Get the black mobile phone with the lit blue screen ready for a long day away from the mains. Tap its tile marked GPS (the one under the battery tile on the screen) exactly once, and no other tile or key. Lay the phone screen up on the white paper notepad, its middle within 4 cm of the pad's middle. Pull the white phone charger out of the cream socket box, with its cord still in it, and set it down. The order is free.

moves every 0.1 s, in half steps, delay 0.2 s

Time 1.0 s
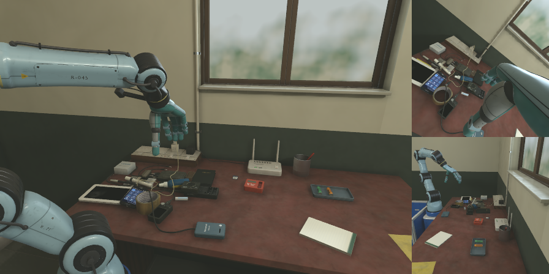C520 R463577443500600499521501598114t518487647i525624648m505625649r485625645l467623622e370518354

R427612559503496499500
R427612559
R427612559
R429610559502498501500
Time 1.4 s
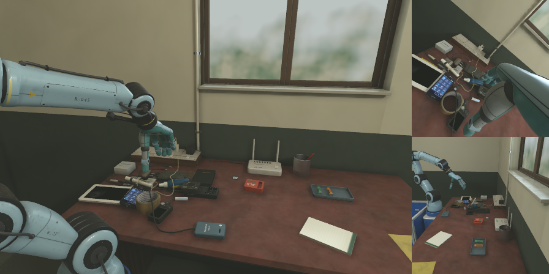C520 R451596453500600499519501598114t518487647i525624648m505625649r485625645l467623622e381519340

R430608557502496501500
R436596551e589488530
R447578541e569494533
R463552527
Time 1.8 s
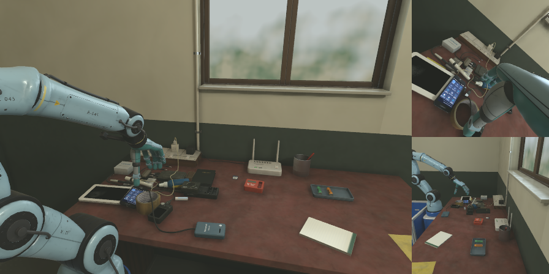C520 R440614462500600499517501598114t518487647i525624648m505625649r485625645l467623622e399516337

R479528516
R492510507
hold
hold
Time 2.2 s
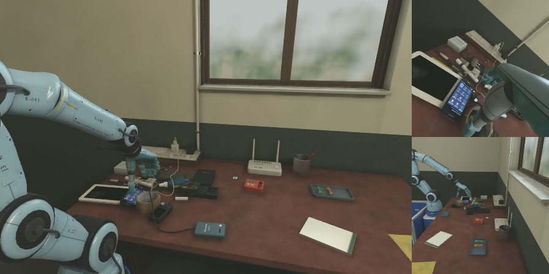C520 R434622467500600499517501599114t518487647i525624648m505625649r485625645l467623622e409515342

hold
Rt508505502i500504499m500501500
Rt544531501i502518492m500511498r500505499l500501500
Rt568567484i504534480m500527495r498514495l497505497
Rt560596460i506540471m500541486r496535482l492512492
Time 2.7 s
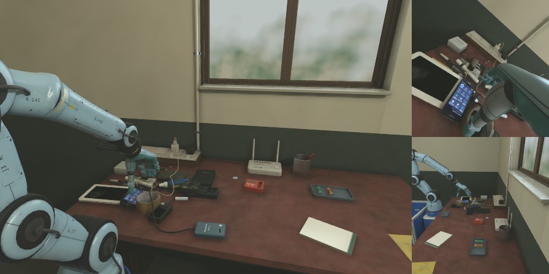C520 R434622467500600500517500599114t519488647i525625648m505625649r485625645l467623622e409515343

Rt512602444i505528476m501543476r495535480l488519484
Rt479574456i503515486m501523484r496528479l489520480
Rt478535479m500512489r498511491l494508492
Rt489509495i499501499l498503496
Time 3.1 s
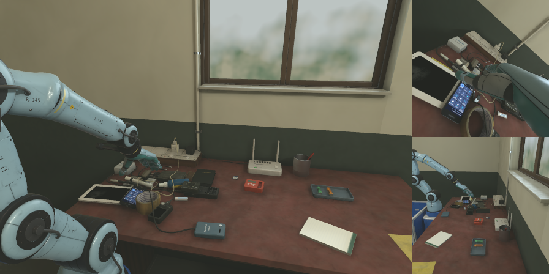C520 R434622467500600500517500599063t594585612i530663624m505668635r481658630l459634615e409515343

Rt497490508i491470523m499475516r500486511l499498501
Rt491474514i488431535m499411519r503437524l503471516
Rt479458513i491403526m502380478r507392495l512426508
Rt464449499i497424508m503410448r508400449l518411472
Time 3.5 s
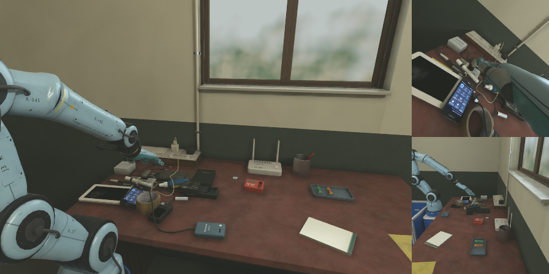C520 R434622467500600500517500599032t570619593i529662625m505674630r479666623l454640609e409515343

Rt466457492m503462452r505445438l514439448
Rt479475492
Rt489489496i501495499m500498492l503499482
Rt495498496m500500493r500500496l501500495
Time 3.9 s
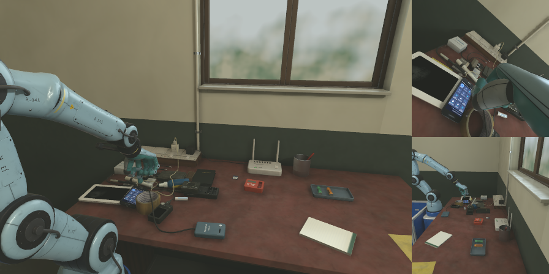C520 R434622467500600500517500599000t537564601i520562650m507554598r488548591l470547590e409515342

R499512506t498498497
R498528515t499499498
R496550523
R495566525
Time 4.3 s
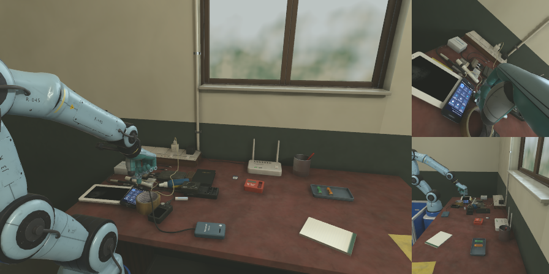C520 R434623467500600500517500599000t526553596i521557648m507552589r488548579l473546571e409515343

R496568519
R498560511
R500544504
R500532500
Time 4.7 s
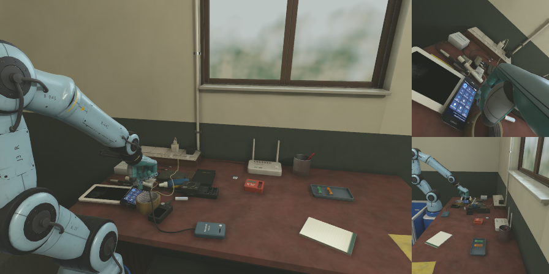C520 R433632471500600499517501599000t525553595i521557648m507552588r488548579l473546571e413513353

R500518500
hold
R498494499i499500500
R499472497
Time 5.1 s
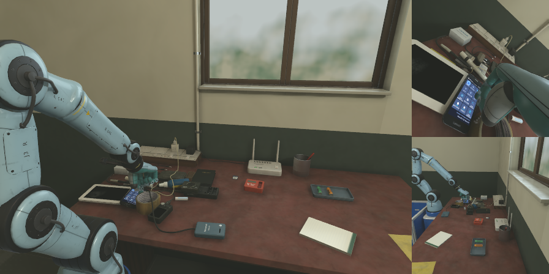C520 R433638471500600500517500599000t525553595i521557648m507552588r488548579l473546571e414514358

R493452496501500505500i500499500
R483438493502500513500i499500500
R475442491502500517500i500501500
R473456491501498519500i500501500
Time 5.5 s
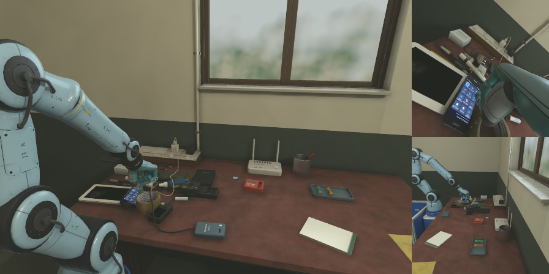C520 R433635471499600500517500599000t525553595i520557648m507552588r488548579l473546571e413513355

R479474492501498514500
R489488496
hold
hold
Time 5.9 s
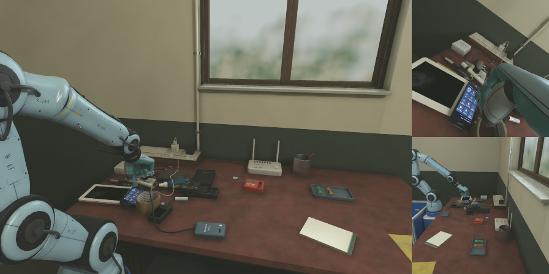C520 R428627470490600501516501599000t525552595i521554647m507552588r488548579l473546571e410516347

hold
Rt500500501i499503501
Rt498499514i497521505m500502507r500500502
Rt496483540i497552504m499516529r499504521l500499509
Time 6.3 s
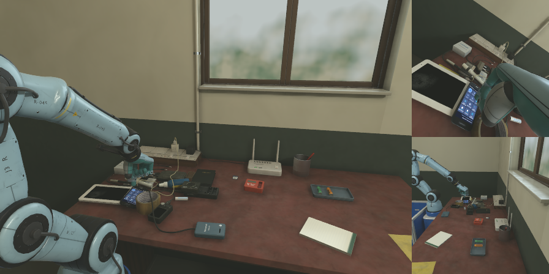C520 R428626470489599501516501599000t525552596i521554647m507552588r488548579l473546571e410516347

Rt496450548i499579490m497557545r497536550l498511538
Rt496418524i502580475m498585533r496578550l493555552
Rt495423494i504549475m499580509r497593523l490599520
Rt498452481i504522485r501568497l491590488
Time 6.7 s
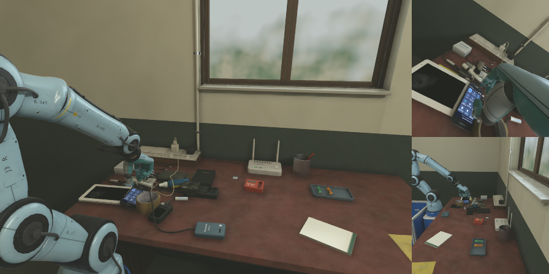C520 R428626470489599501516501599062t521522642i518618649m505585630r486564618l472548598e410516347

Rt498481485i505507493m501520493r501535487l496549474
Rt500495493m500509496r501515492l500514487
Rt500498497r500507495l501504496
R500506500t500502500i500496504m500499502r500499502l501500501
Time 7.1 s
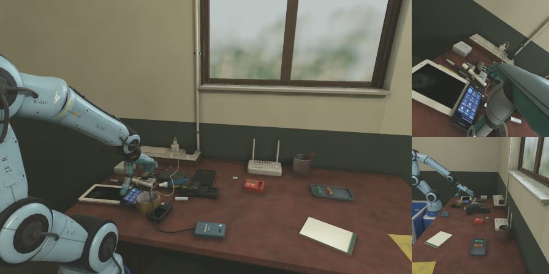C520 R428626470489599501516501599114t518458627i524653627m505651628r485650625l463647601e410516347

R498528499t500506504i500492507m500494506r500493507l501496505
R498550499t500508509i500489510m500490509r500490510l502493508
R496562500t500510509i500489509m500489509r500489510l502492509
R494560499t500511509i500489509m500489509r500489509l502491508
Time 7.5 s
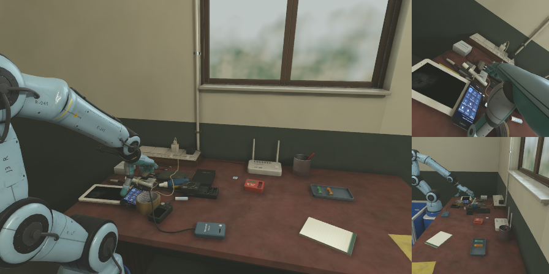C520 R428629470489599501516501599114t518460628i525649631m505650631r485650627l464646603e410517347

R493550500t500511506i500495504m500495504r500494504l501495505
R492538498t500507504i500496503m500495503r500496503l500495504
R493524492t500499501m500499500r500498501l500498502
R496510484t500501501i500494503m500497501
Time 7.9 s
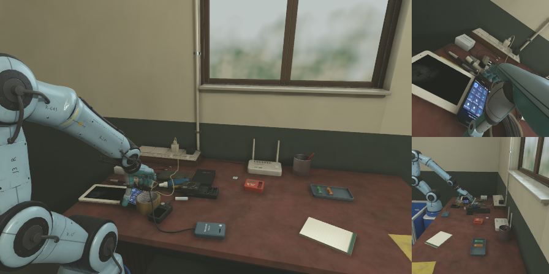C520 R427638470489599501516501599114t518474639i525638640m505639640r485638637l467636613e412518352

R496504479t500493496i500499501m500499502
R496500479t500499498
R497500485t500502500
Rt500510504i500495502m500498500r500496502l500496503
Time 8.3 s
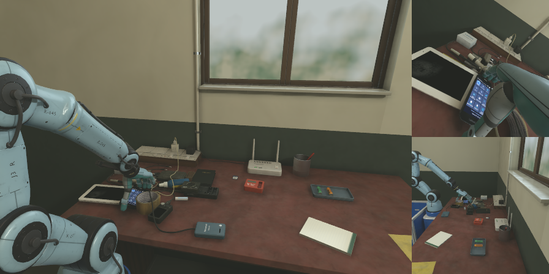C520 R426640467489599501516501599114t518472639i525635642m505637642r485637638l467634614e412520351

R501502503t500516506i500491503m500496500r500495504l500495504
R500504512t500500501i500500499m500500499r500501500l500501500
Rt500495498i500504498m500502500
Rt501492497i500506498m500502500
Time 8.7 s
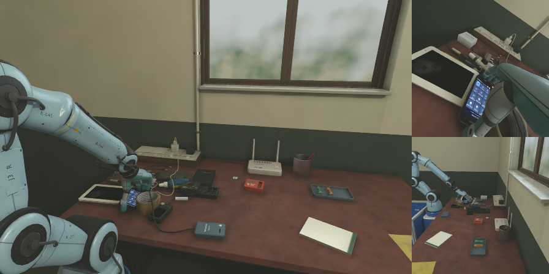C520 R426641466489599501516501599114t518482643i525631643m505634642r485633640l466631617e411520349

Rt500497498i500502499r500501499
Rt500499500
R500500500i500499500
Ri500501500r500499501l500499501
Rt500503501i500498502m500496502r500495503l500492506
Rt500506503i500494504m500495503r500494504
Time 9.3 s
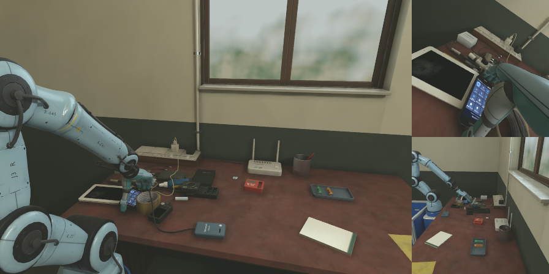C520 R426641467489599501516501599114t518475640i525636641m505636642r485637638l467632616e412520351

Rt500505503m500495503r500494503
Ri500494503m500496503r500494503
Rt500497498i500495503m500496503
Rm500495503
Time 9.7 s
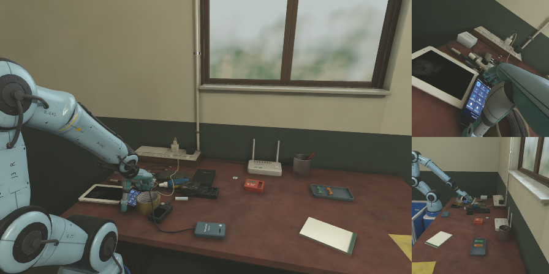C520 R426641467489599501516501599114t518479643i525631645m505631645r485630642l467625621e412520351

Rt500505502i500500499m500500499r500498501l500499501
Rt500509504i500499500m500499499
Rm500499499
Ri500496502m500497501
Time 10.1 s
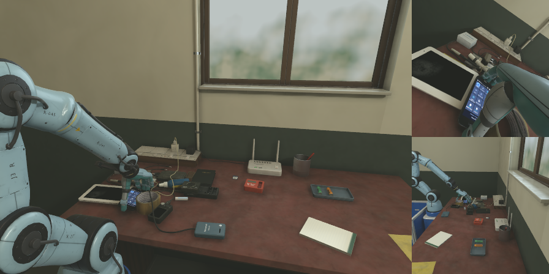C520 R426641467489599502516500599114t518479642i525628646m505630647r485626644l467624622e412520350

Ri500494502
hold
Rt500504501
hold
R500498500
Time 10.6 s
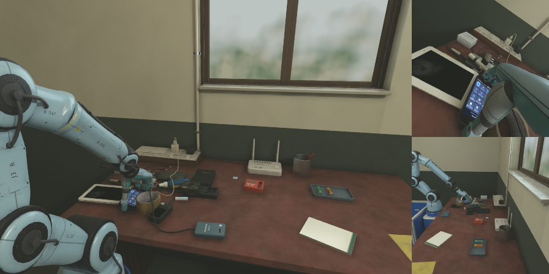C520 R426641467489599501516501599114t518482644i525630646m505630646r485627644l467622623e412520351

R497482501
R497458501
R495428501
R500406500
R517396494500502500500
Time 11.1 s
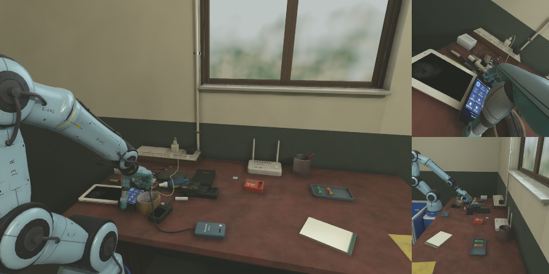C520 R425637467489599501516501599114t518482644i525629646m505629647r485627644l467622623e412518350

R545402486498506499500
R578430476498508496500
R608462468498510496500
R626488462496510495500
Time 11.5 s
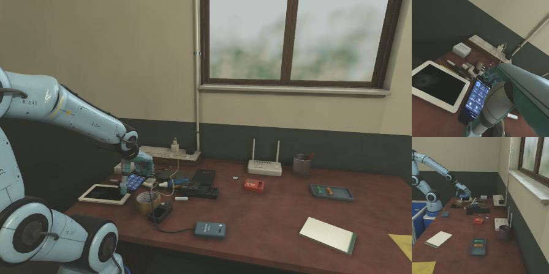C520 R429621466489599502518501598114t518482644i525629646m505629647r485627644l467622623e408516341

R636500460497512494500
R637506459497512494500
R640506458498512492500
R640506458498512492500
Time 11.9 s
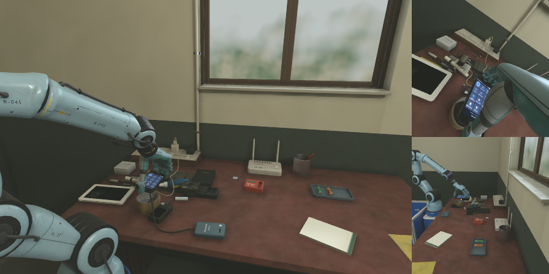C520 R449618460491600501524501597114t518482644i525629646m505629647r485627644l467622623e395517347

R638508457496512491500
R638508457495512493500
R638508457495512493500
R640506458497512494500
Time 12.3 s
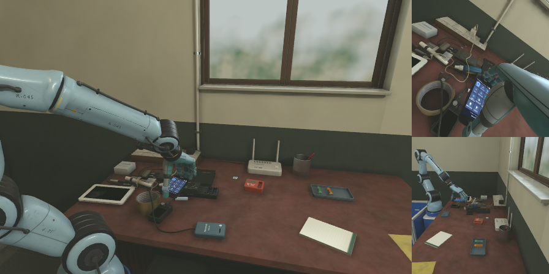C520 R472620453494600500530501595114t518482644i525629646m505629647r485627644l467622623e391516362

R640506458498512492500
R639506460496512491500
R637508459496512491500
R637508459495512493500
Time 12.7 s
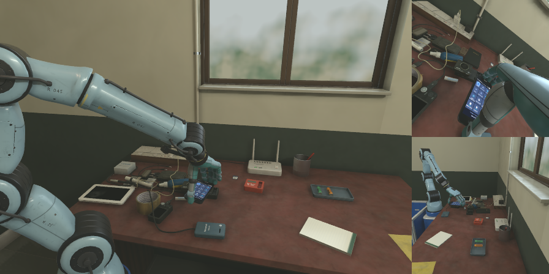C520 R495621446497600500537502593114t518482644i525629646m505629647r485627644l467622623e400514375

R638508457497512494500
R638506457498512492500
R638506457498512492500
R638508457498512492500
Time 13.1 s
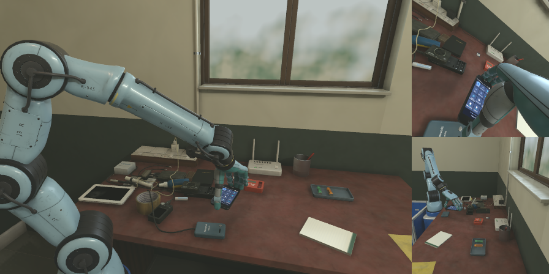C520 R518622440500600498543502590114t518482644i525629646m505629647r485627644l467622623e415513383

R640508458495512493500
R640508458495512493500
R639506460498512492500
R638506457498514492500
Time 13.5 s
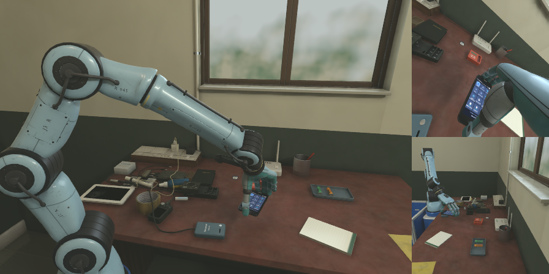C520 R541623433503600496549502587114t518482644i525629646m505629647r485627644l467622623e432514387

R637508459498514492500
R635508458498512492500
R631512460498510492500
R626518462497510494500
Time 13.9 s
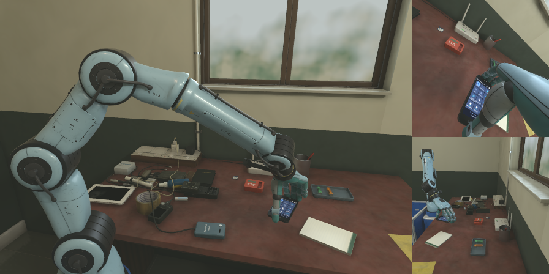C520 R563624426506600495555501584114t518482644i525629646m505629647r485627644l467622623e449517389

R615526465499508495500
R600540470499506495500
R584550474t498504501i499494502r501498501
R565556480
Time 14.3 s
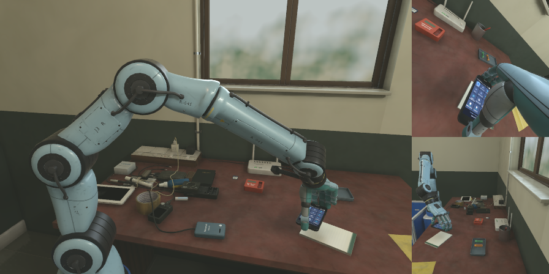C520 R584627420508599493559501581114t518482644i525629646m505629647r485627644l467622623e465522389

R549550482499502497500
R529534489
hold
hold
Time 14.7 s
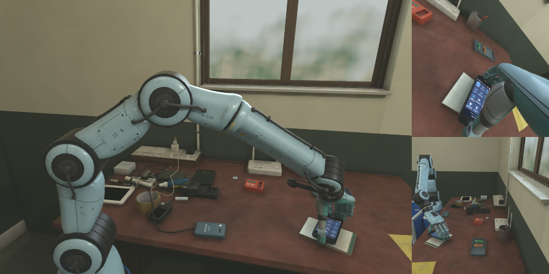C520 R594636416509599493560500580114t518482644i525629646m505629647r486626644l467622623e477528388

hold
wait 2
R500502500
R500504500
R500508500
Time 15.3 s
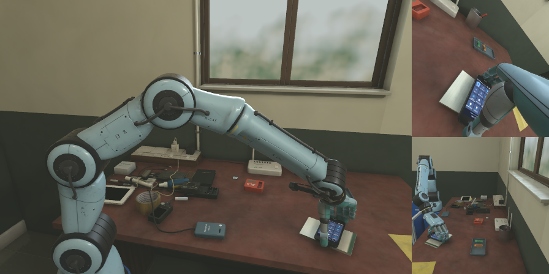C520 R596637416510599493560500580114t518482644i525629646m505629647r486626644l467622623e479530388

R500510500
R500512500
R500512500
R500512500
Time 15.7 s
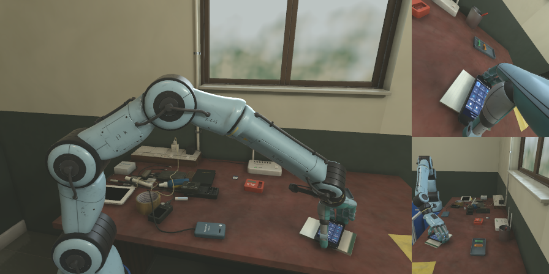C520 R596639416510599493560500580114t518482644i525629646m505629647r486626644l467622623e479530388

R500510500
R500510500
R499514502
R500498500t500504501i500495502r500497501
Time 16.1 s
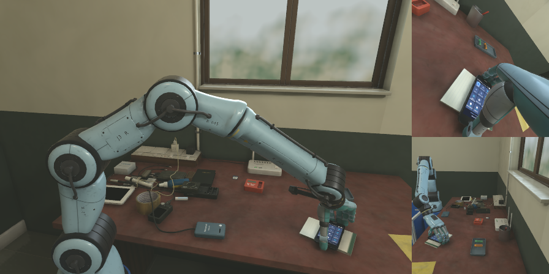C520 R596641416510599492560500580114t517482644i525629646m505629647r486627644l467622623e480531388

hold
hold
hold
hold
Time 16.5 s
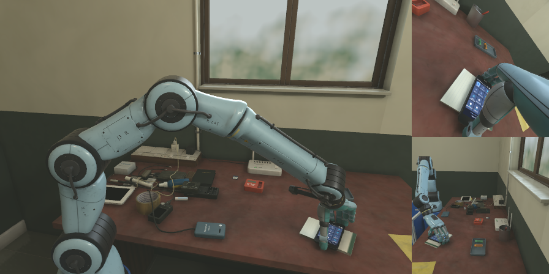C520 R596640416510599492560500580114t518481644i525629646m505629647r486626645l467622623e480531388

hold
Ri500495501r500498500l500501500
Rt500502500i500498500m500499500r500499500
Rt500499500i500501500m500501500r500501500
Ri500501500r500501500
R499500502t500499499m500501499
Ri500501499m500501499r500501499l500501500
Rt500498498i500503498m500503498r500503498l500502499
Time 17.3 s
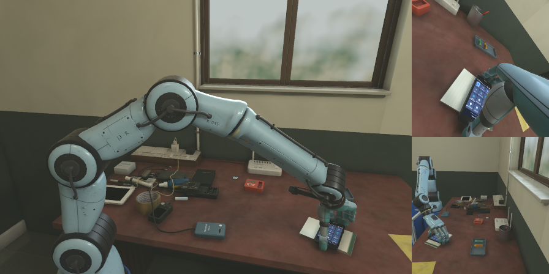C520 R596640416510599492560500580114t518480644i525631645m505630647r485627645l467623622e480531388

Rt499494496i500506496m500506496r500507495l500506496
Rt500492495i500508494m500509494r500512492l501509494
Rt500492495i500509493m500509493r500509493l500514489
Rt497495497r500508494
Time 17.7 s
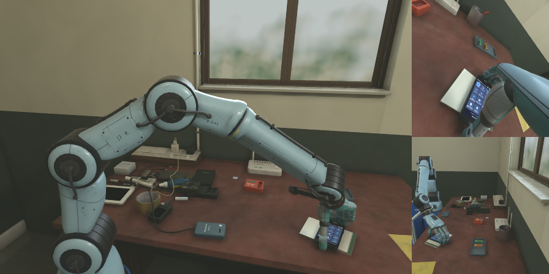C520 R596641416510599493560500580114t518477642i525633643m505633644r485630642l467625621e480531388

Rt500498498i500503498r500505496
Rl499504496
Rr500501499
hold
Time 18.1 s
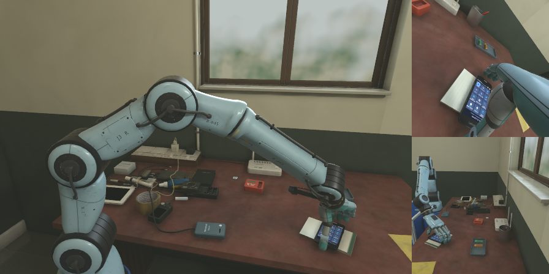C520 R596641416510599493560500580114t516470637i525642637m505642638r485641634l467637612e480531388

Rt501499500
R498498499l499503497
R498478499
R498450499
R501432498
R501430498
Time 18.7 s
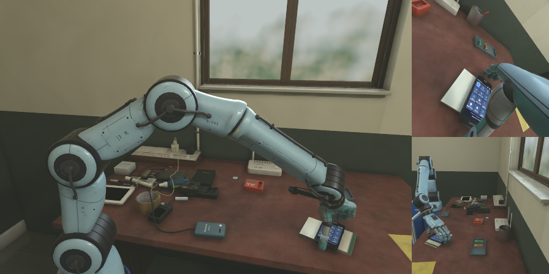C520 R596640416510599493560500580114t518469637i525642637m505642637r485642633l467636613e480531388

R500450500
R500472500
hold
hold
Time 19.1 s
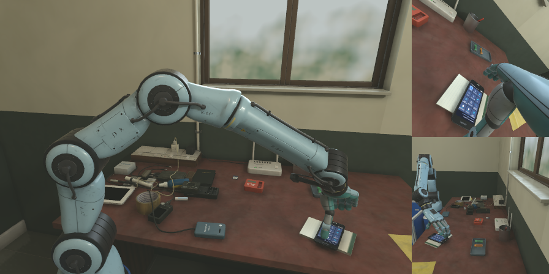C520 R596629416510599493560500580114t518469637i525642637m505642637r485642633l467636613e476527388

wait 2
Rt500501501i500498502m500500501
Rt500506504i501494505m501496503r500480506l499498502
Rt501511508i502488509m502490508r500436498l501463514
Rt498516509i503490507m502487509r502416470l506424501
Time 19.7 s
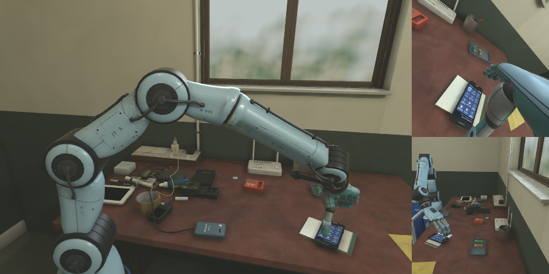C520 R596628416510599493560500580114t518470637i525641638m505642638r485642633l467636613e476527388

Rt502513506i502489506m502487508r503432444l508417465
Rt500508503i501492504r503469451l506450448
Rr501492478l502487461
Rr500499496l501500484
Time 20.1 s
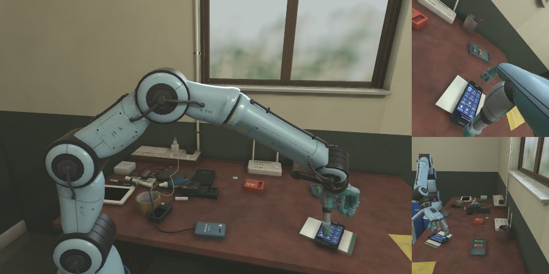C520 R596628416510599493560500580114t518486646i528628647m507627648r488551595l474550600e476527388

R499498502t500504501m500498500r500500496l501501494
R485494514501494498500t500508501i500497500m500495500
R466486531503488495500t500510501i500494500m500492500
R443476555503480490500t500510500i500492499m500490500
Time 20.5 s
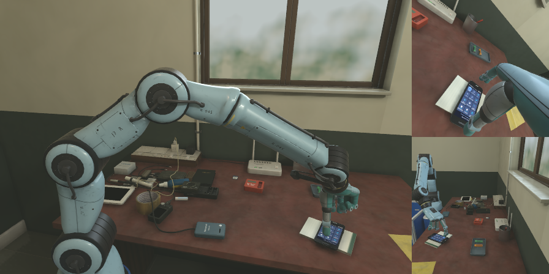C520 R596628416510599493560500580114t518489648i528622649m508624649r488548581l475547572e476527388

R424466572505474487500t500510500i500493499m500489500
R412462585506468485500t500511500i500493499m500489500
R405460589507466483500t500511500i500491500m500489500
R404460590507464483500t500511500i500490500m500489500
